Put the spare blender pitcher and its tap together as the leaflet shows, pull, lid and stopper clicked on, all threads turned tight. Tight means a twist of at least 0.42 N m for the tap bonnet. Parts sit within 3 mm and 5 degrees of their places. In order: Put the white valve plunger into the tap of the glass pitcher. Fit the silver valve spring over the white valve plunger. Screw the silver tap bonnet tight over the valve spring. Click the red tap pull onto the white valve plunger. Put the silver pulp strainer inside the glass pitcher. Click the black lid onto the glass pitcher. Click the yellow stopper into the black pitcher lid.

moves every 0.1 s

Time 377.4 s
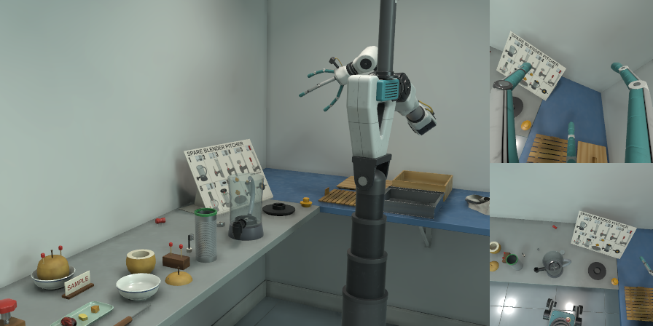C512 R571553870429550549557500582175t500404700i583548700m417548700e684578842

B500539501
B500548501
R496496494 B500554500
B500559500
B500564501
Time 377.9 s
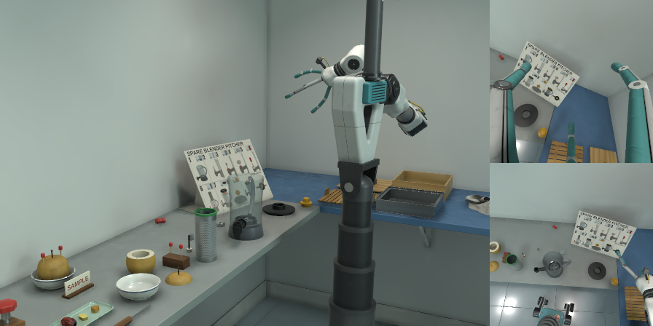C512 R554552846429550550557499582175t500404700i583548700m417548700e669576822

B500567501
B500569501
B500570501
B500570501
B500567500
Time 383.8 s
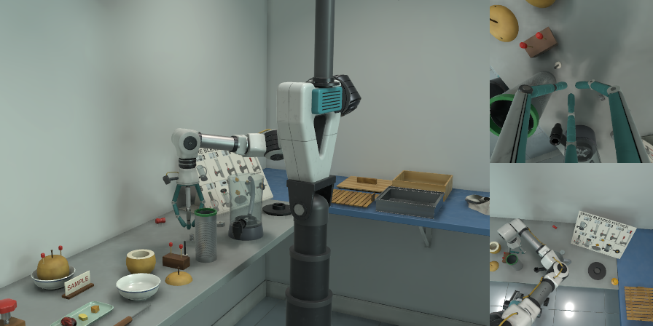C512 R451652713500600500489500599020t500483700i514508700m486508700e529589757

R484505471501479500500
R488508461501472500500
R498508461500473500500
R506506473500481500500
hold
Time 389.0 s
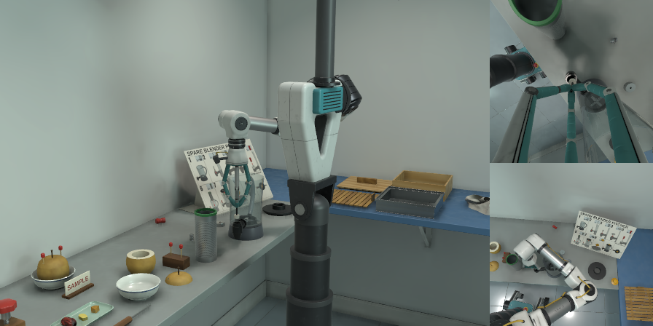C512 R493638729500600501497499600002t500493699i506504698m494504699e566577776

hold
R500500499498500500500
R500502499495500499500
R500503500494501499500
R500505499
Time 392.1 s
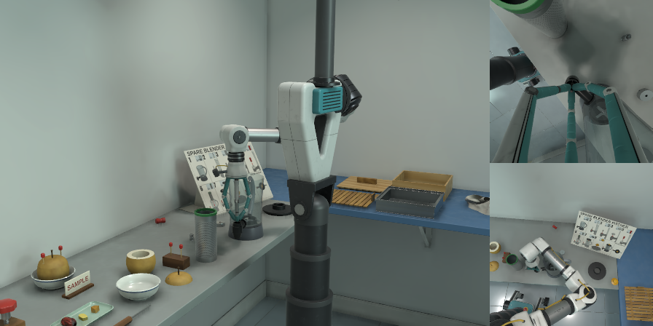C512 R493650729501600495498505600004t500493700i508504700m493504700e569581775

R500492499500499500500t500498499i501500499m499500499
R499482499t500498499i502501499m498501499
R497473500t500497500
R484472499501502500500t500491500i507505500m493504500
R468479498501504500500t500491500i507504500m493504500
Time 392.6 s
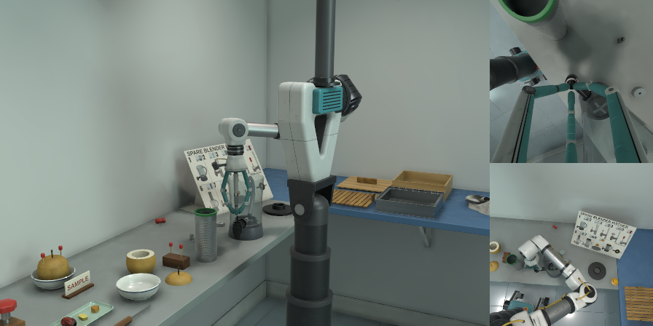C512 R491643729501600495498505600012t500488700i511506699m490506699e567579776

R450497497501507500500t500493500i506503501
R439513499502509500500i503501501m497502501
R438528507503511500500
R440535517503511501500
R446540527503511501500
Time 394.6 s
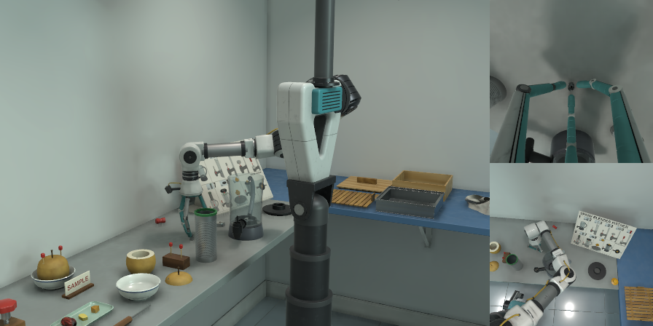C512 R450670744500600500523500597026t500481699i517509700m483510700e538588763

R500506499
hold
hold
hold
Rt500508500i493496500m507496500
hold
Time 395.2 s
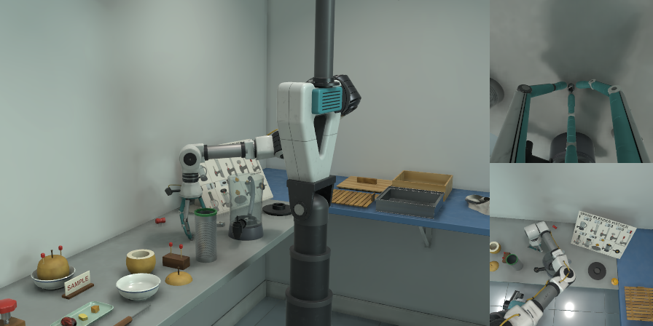C512 R450671744500600500523500597018t500485700i514507700m486508700e538589762

hold
Rt500502500
Rt500503500i496499499m504498499
Rt500504499i495498498m505497498
Rt500505499i493498498m507496498
Rt500505498i492497497m508495497
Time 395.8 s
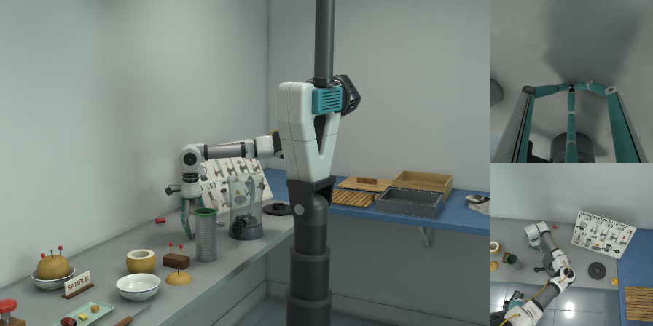C512 R450671744500600500523500597011t500489700i511506700m489506700e538589762

Rt500505498i491496497m509494496
Ri491495497m510493496
hold
hold
R500492498
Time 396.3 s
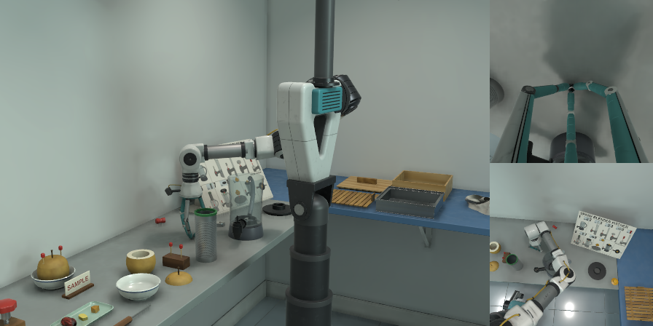C512 R450671744500600500523500597011t500489700i510506700m489505700e538589762

R502483498
R510470494
R521461490
R535455485
R545454483
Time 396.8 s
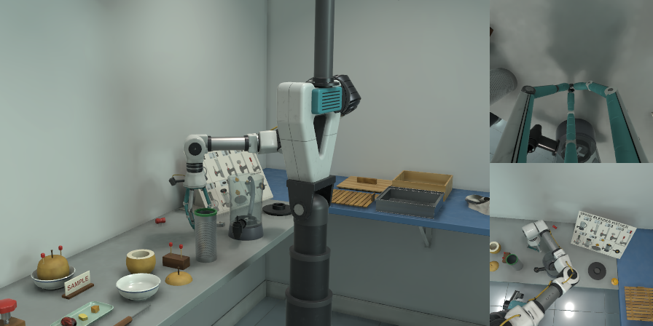C512 R456660742499600500523500597011t500489700i510506700m489505700e542585767

R551455481
R555458480e539490516
R558464478
R560470477
R558480476
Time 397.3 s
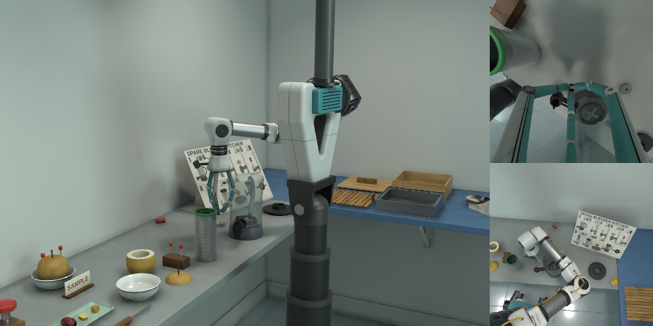C512 R479643734499600500523500597010t500489700i510506700m489505700e559581774

R552489477
R535496483
R517498490
hold
hold
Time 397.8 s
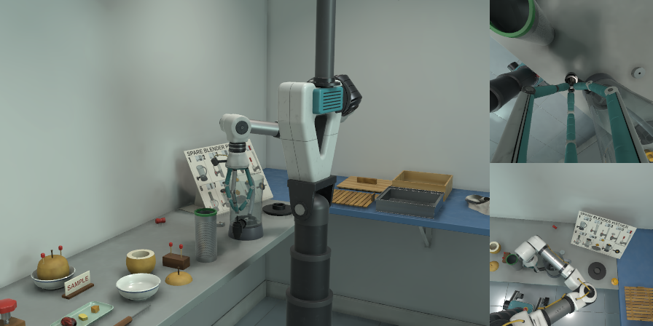C512 R493641729499600500523500597010t500489700i510506700m489505700e567580775

hold
hold
R500500499
R500501499
R500503499
R501505499
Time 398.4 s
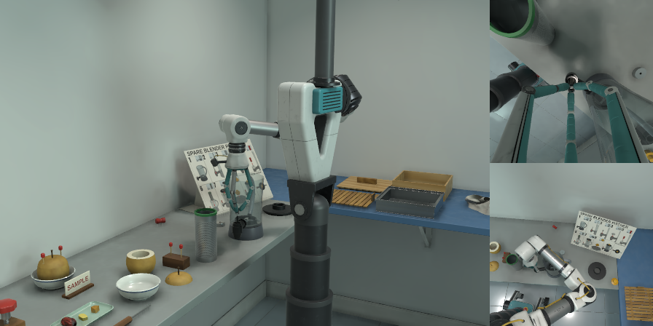C512 R493642729500600500523500597010t500489700i510506700m489505700e567580775

R501506499
R500506499
R500506499
R500506499
R500506499
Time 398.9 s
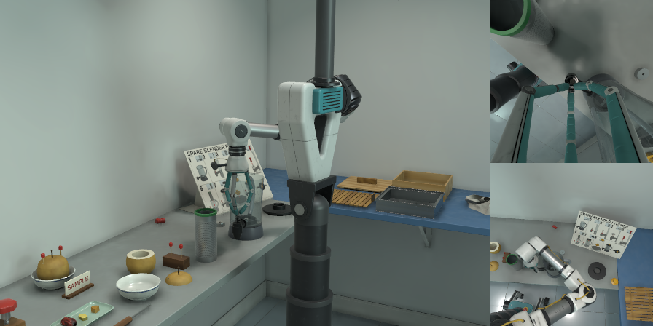C512 R493645729500600500523500597010t500489700i510506700m489505700e568581775

R500505499
R500505498
R500506498
R500506498
R500506499
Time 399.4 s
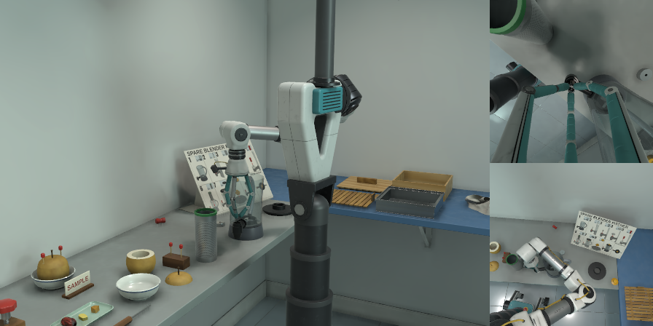C512 R493647729500600500523500597010t500489700i510506700m489505700e568582774

R500505499
R500505499
R501506498
R500506498
R500506498
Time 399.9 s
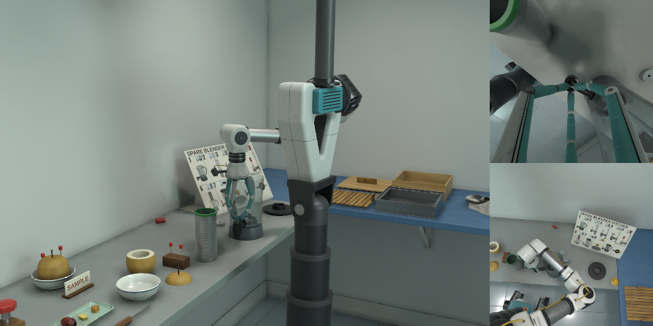C512 R493650729500600500523500597010t500489700i510506700m489505700e569583774

R500505499
R500504499
R501503499
hold
hold
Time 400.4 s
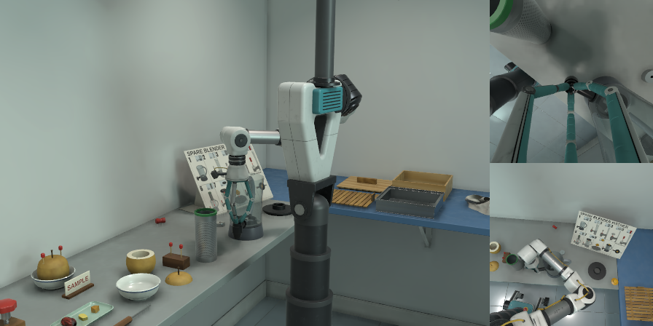C512 R493652729500600500523500597010t500489699i510506700m489505700e569583774

Rt500501500i499500500m502501500
hold
hold
R500500499500501500500t500501500m501499500
R500499499t500500499i500500499m499499500
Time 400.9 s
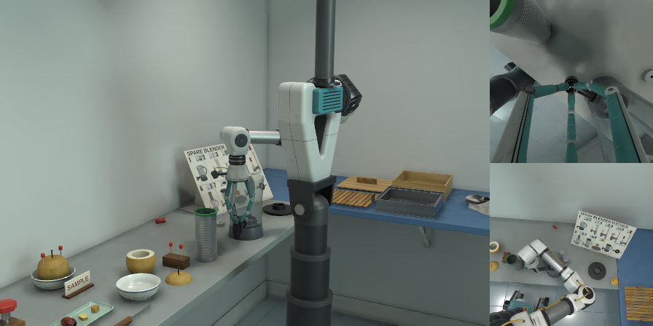C512 R493652729500600499523501597012t500488700i511506700m490506700e569583774

R500497499t500499500i501500500m498500500
R500492499501500500500t500498500i502501500
R500482499t500498500i502501500m498501500
R499470498t500495500i505503500m496503500
R493457499500499500500t500490500i509505500m491506500
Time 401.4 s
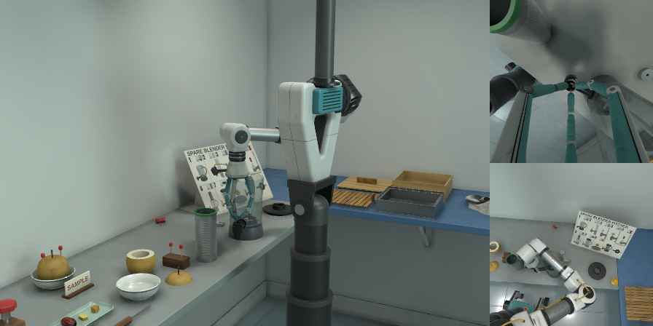C512 R493648729500600500524500597018t500485700i514507700m486507700e568582774

R486446501t500486500i512507500m488508500
R474440507500497500500t500486500i512507500m488507500e472469511
R465438514500495499500e465456513
R457443526500493499500e466453512
R454453537500493499500i501501500e472452510
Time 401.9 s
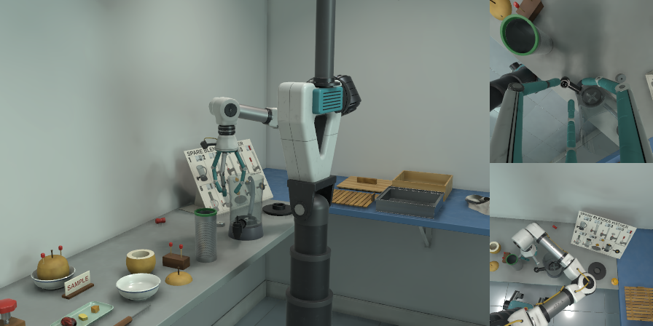C512 R482624733500600500519500598052t500467700i528516700m472516700e556569778

R455470549500493500500e483463507
R460488559500492501500
R471511564500492501500
R481529565501491501500
R493545560501491500500
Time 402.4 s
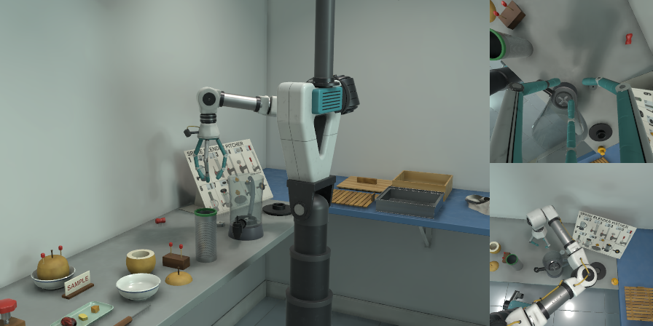C512 R466621757500600499508501600052t500467700i528516700m472516700e551559780

R502554554501491500500
R509561548501492501500
R513564542501492501500
R517567536501493501500
R519567532501493501500
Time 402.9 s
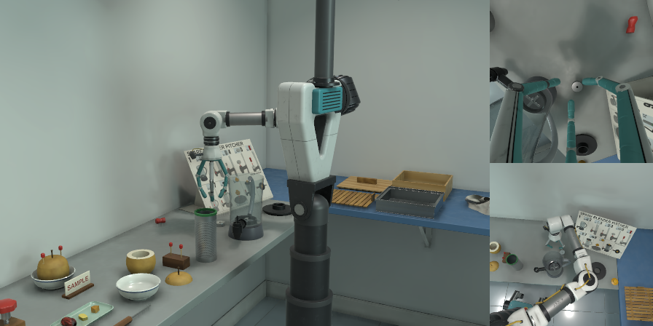C512 R469647778501600499495501600052t500467700i528516700m472516700e557567779

R519562526501494501500
R516552520501495501500
R511533511501497500500
hold
hold
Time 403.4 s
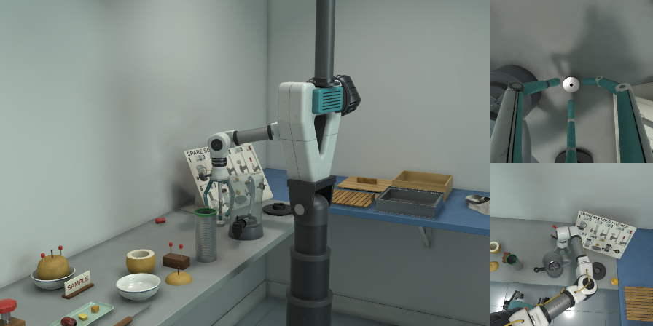C512 R474667787500600500489500599052t500467700i528516700m472516700e561573778

R500500498
R500499498
hold
R500502498
R500509498
R500514498
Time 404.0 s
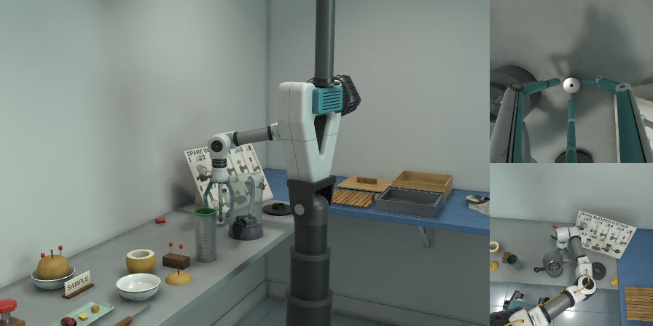C512 R474668786500600500489500599052t500467700i528516700m472516700e560573777

R499515499
R499512499
R500509499
R501506499
hold
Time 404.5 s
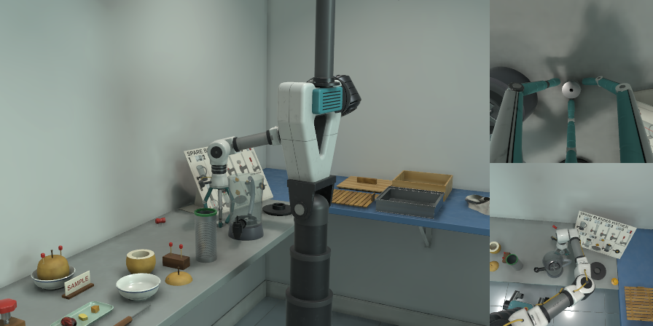C512 R474674786501600500489500599052t500467700i528516700m472516700e559576776

hold
hold
hold
Rt500506500i495497500m506497500
hold
Rt500506500i495497500
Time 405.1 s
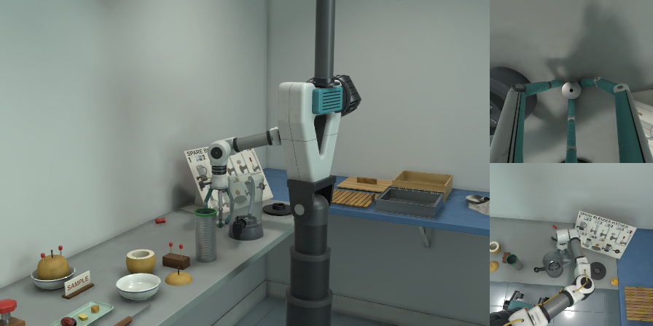C512 R474674786500600500489500599042t500473700i524514700m477513700e559576776

Rt500506500i495497500m506497500
Rt500506500i495497500m505497500
Rt500501500i499500500m502499500
Rt500505498i494496497m507496497
Rt500509497i488493496m512493496
Rt500513496i484491495m516491494
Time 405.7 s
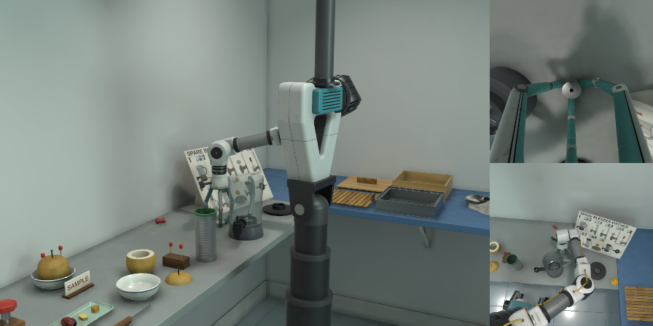C512 R474674786500600500489500599036t500476700i522512699m479512700e559576776

Rt500512497
R500494498t500511497
R500487498
R499477493500496500500
R497467483500489500500
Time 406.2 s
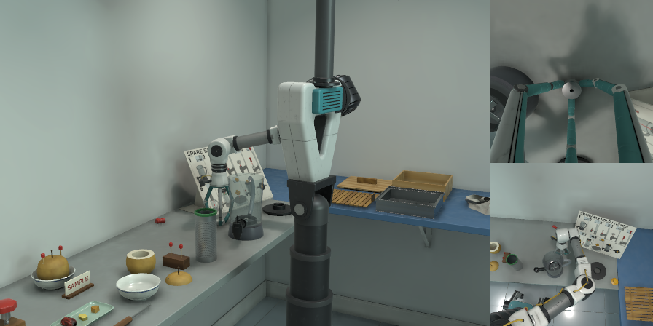C512 R474671786500600500488500599035t500477699i521513699m479512700e560575777

R494460470500481500500
R491457458500474500500
R490458450500469500500
R490459447500466500500
R491462446500464499500
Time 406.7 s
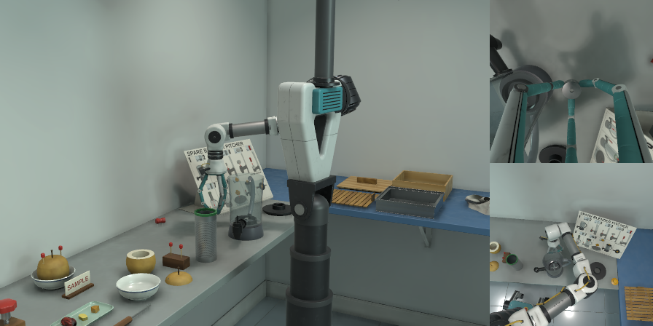C512 R471654770500600501453499588035t500477699i521513699m479512700e559569779

R493464446500464499500
R496466445500464499500
R501468445500464500500
R509472444500464500500
R519478444499464500500
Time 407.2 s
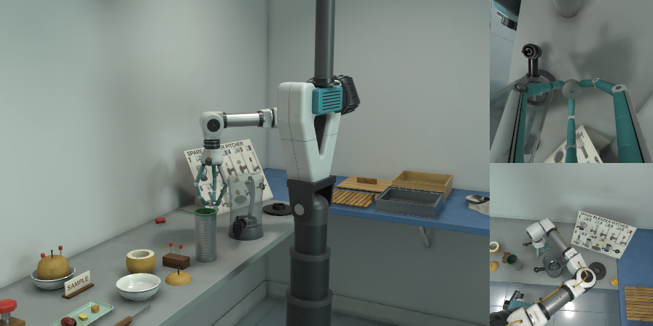C512 R470641747499600501415499553035t500477699i521513699m479512700e553565779

R532487449500465499500
R544498456500466499500
R551509466500469499500
R550517475499473499500
R539516485499480499500
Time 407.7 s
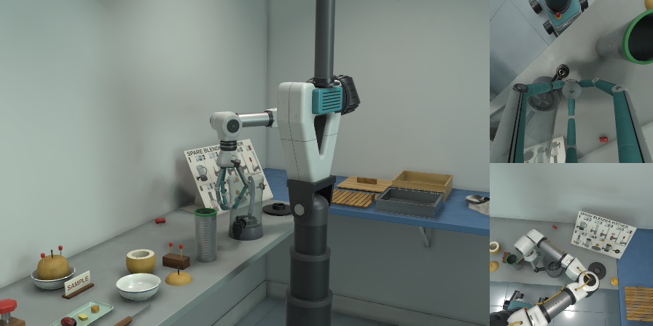C512 R487641731499600501400499507035t500477699i521513699m479512700e560565780

R523511491
R509504496
hold
hold
hold
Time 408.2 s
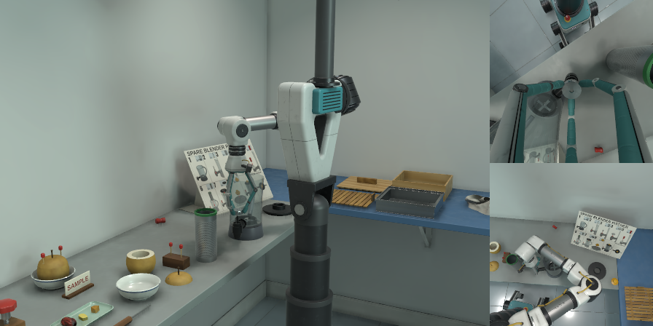C512 R493644729500600500400500498035t500477699i521513699m479512700e564565781

R500500499i486490495
R500502499500500501500
R500504499
R500506499
R500506499
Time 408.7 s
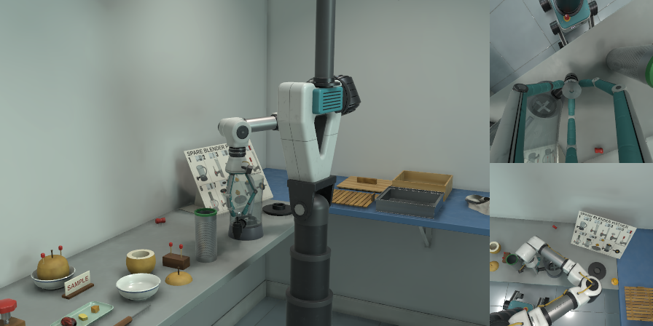C512 R493645729499600500400499498035t500476699i522512699m480512699e565566780

R500506498
R500506498
R501506498
R500506499
R500506499i485492495
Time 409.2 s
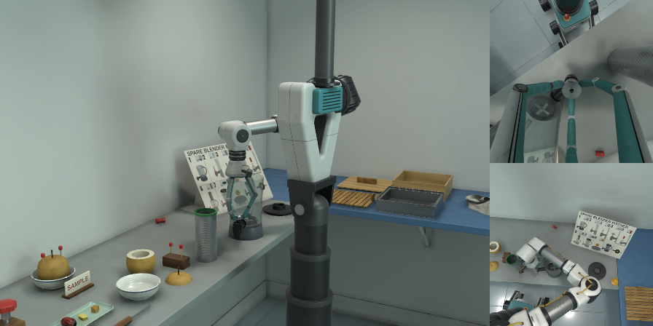C512 R493648729499600500400499498035t500476699i522512699m480512699e565567780

R500506499
R500506498
R500506498
R500506498
R500506499
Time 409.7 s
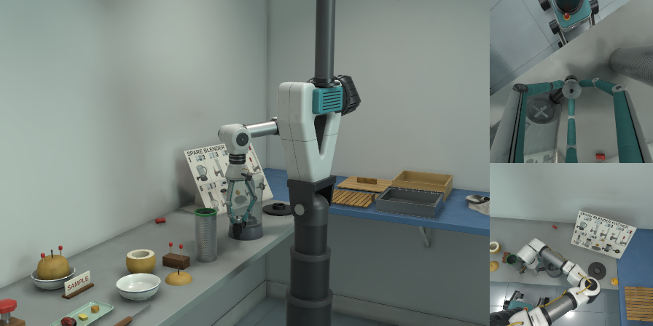C512 R493651729499600500400499498035t500477699i521512699m480512699e565568780

R500505499
R500503499
hold
hold
hold
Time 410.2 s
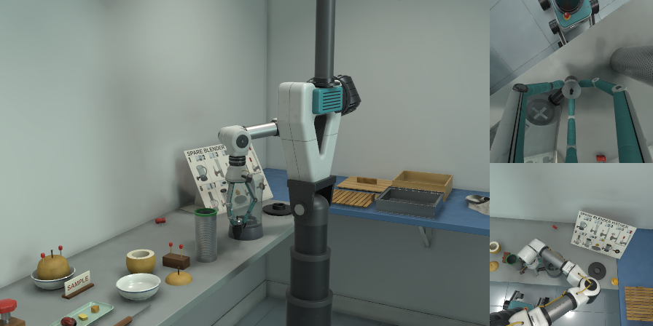C512 R493653729499600500400499498035t500476699i521512699m480512699e565569779

R500500499501501500500
R500501499501503500500
R500501498500508500500
R500501498500513500500
R500500499500517500500
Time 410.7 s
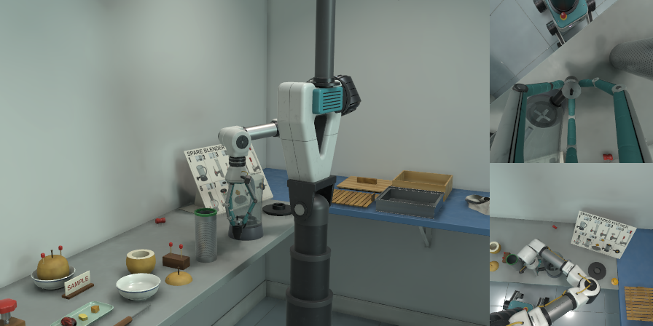C512 R493653729499600501400499508035t500476699i521512699m480513699e565569779

R500500498501520500500
R500499497506523500500
R499500496511524499500m513490496
R499500494515525498500
R498500494517528499500
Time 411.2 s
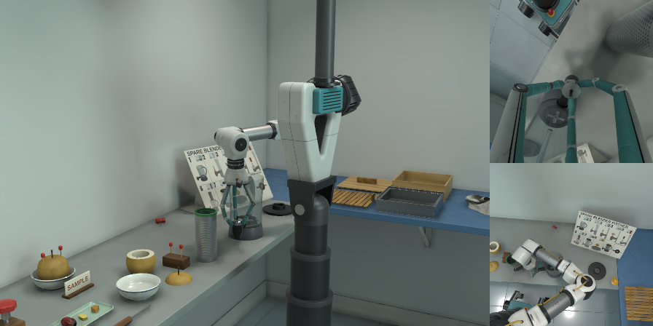C512 R493653729502599512408497540035t500476699i521512699m479512700e559572778

R499500496513539502500
R500500498509552507500i487492497m516490494
R500500499506561511500
R501500499505565513500
R500501500504566514500
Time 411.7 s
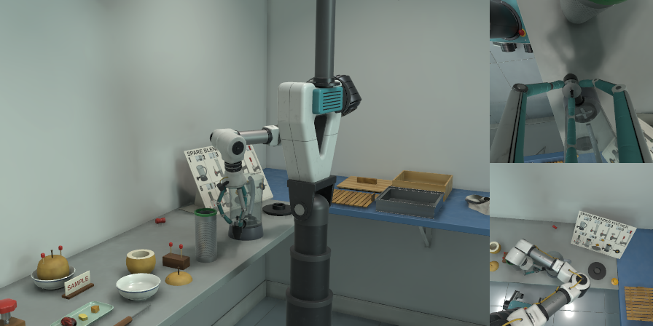C512 R493653728505598520463483591035t500477699i521512699m479513700e554579774

R500501500504567514500
R500501500504567514500e508511496
R500501500505567514500e505507497
R500500500505567514500t500510498i484492495m514489495e503501500
R500501500505567514500e504503499
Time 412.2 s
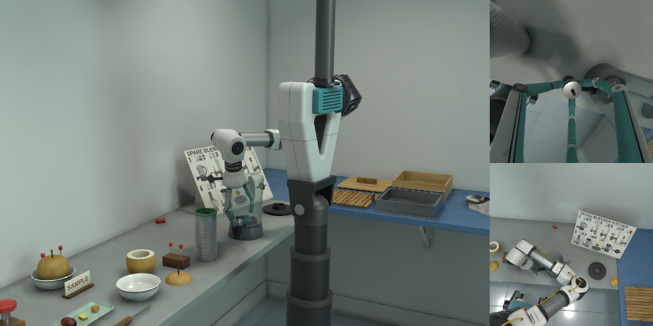C512 R493653728505598520557481580035t500477699i522512700m480513699e556584772

R500501500504566514500e503500500
R500501500504566514500e502499501
R500501500504567514500e503500501
R500501500504567514500m512489496e502500500
R500501500504567514500e503501500
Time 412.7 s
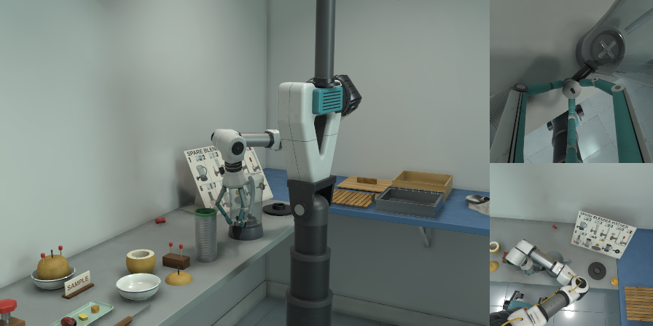C512 R493653728505598520600496497035t500476699i522511700m481512699e557584772

R500501500505567514500e502499501
R500501500505567514500e503502500
R500500500504567514500i483494495e502499500
R500500500504567514500e504500501
R500500501504567514500e503498502
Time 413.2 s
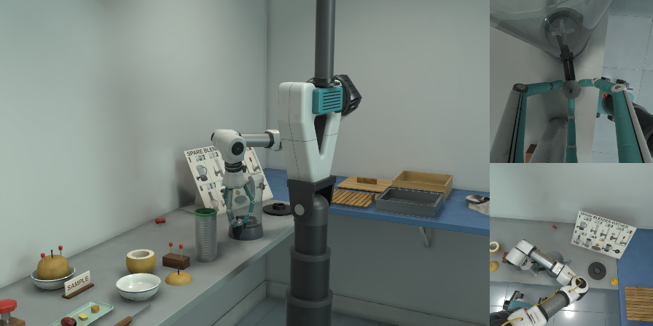C512 R493654728505598520553514416035t500475700i521511699m480512698e557584771

R500501500505566514500e503501500
R500501500505566514500e503500501
R500501500504567514500t500512497i485495496m512489497
R500501500504567514500
R500501500504567514500e509518491
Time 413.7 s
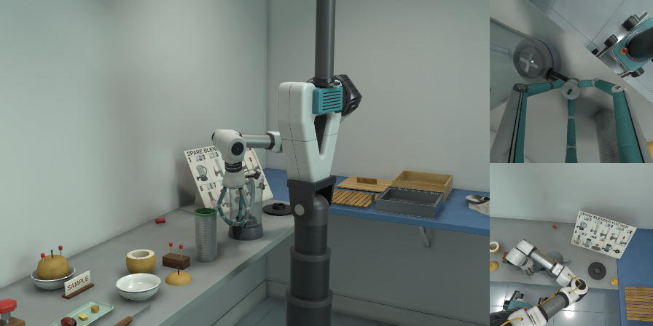C512 R493654728505598520459520411035t500475700i520511698m479511699e558586770

R500501500504563513500
R500501500503545509500i488494497m514489495
R500501501502525505500
R500500501
hold
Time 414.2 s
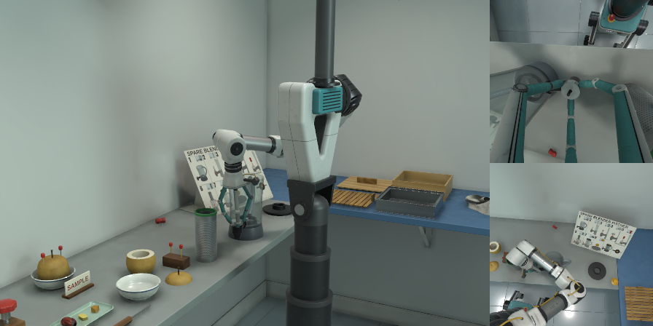C512 R493654728505598520420516442035t500476700i520512698m478511700e559592768

hold
hold
R500499499500500500500
hold
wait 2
R500500499501499500500t500507498i493496499m509494497
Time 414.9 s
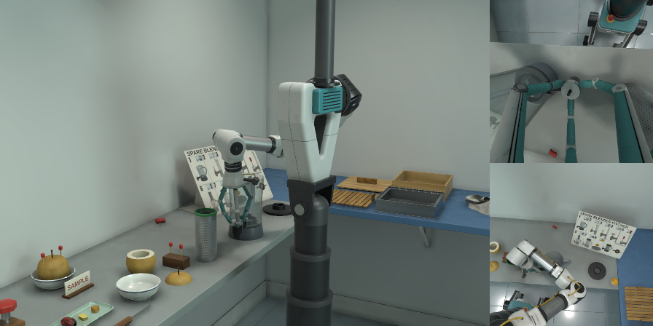C512 R493654728505598519420515442035t500476700i520512698m478511700e560592768

R500500500502495499500t500501500i499499500m502499500
R500500499501476496500t500499500i501500500m499500500
R500499499499456492500t500498500i501501500m499501500
R500499499497440488500t500498500i501500500m498501500
R500499499497434486500t500498500i502500500m498502500
